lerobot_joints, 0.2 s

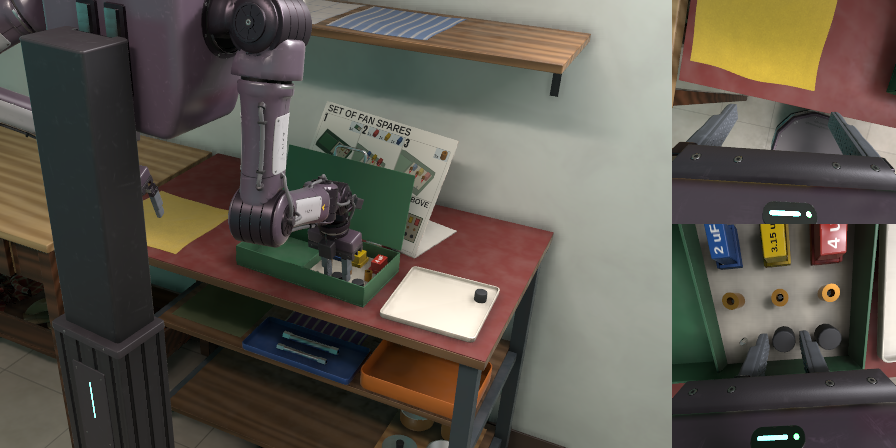R joints -13 4 -12 88 1 -64 10, 390 -169 820, 17 1 -99, 3 -100 -1, 36. L joints -55 37 -5 125 0 -49 49, 244 287 917, 35 8 -93, 22 -98 0, 110. Torso joints 938. Base. Camera -855 -900 1702, 76 45 -46, 52 -85 3
{"right_j1.pos": -13.5, "right_j2.pos": 3.9, "right_j3.pos": -11.8, "right_j4.pos": 88.3, "right_j5.pos": 1.2, "right_j6.pos": -64.4, "right_j7.pos": 9.7, "right_grip.pos": 33, "left_j1.pos": -55.2, "left_j2.pos": 37.4, "left_j3.pos": -4.9, "left_j4.pos": 124.9, "left_j5.pos": -0.1, "left_j6.pos": -48.6, "left_j7.pos": 49.5, "left_grip.pos": 100, "t1.pos": 938.3, "forward.pos": 0.0, "left.pos": 0.0, "turn_left.pos": 0.0}

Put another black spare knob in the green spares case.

{"right_j1.pos": -13.6, "right_j2.pos": 3.9, "right_j3.pos": -11.6, "right_j4.pos": 89.1, "right_j5.pos": 1.1, "right_j6.pos": -65.1, "right_j7.pos": 9.7, "right_grip.pos": 38, "left_j1.pos": -55.2, "left_j2.pos": 37.4, "left_j3.pos": -4.9, "left_j4.pos": 124.9, "left_j5.pos": -0.1, "left_j6.pos": -48.6, "left_j7.pos": 49.5, "left_grip.pos": 100, "t1.pos": 938.3, "forward.pos": -0.1, "left.pos": 0.0, "turn_left.pos": 0.0}
